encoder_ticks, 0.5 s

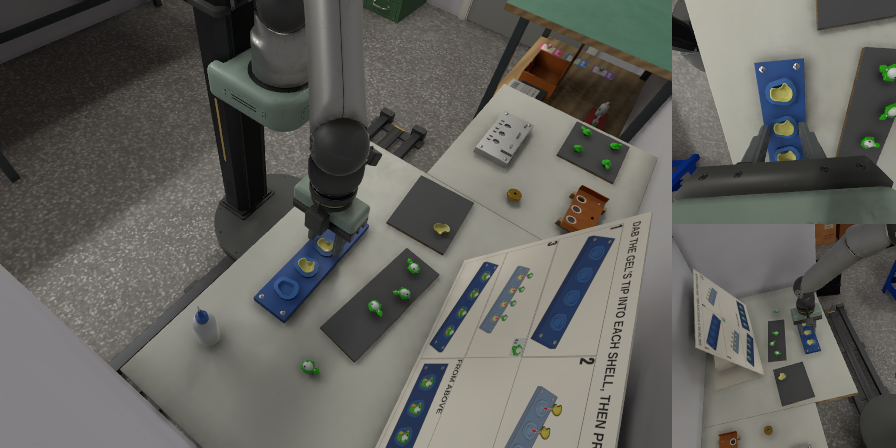R joints 39 29 -2 110 2 41 -133, 402 -316 34, 0 0 -100, 100 0 0, 41. Torso joints 463. Base. Camera 601 -662 636, -28 52 -81, 80 59 10
2496,2380,2022,3303,2071,2510,538,41,463,0,0,2048

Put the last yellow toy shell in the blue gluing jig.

2410,2349,2012,3289,2074,2555,694,35,463,0,0,2048
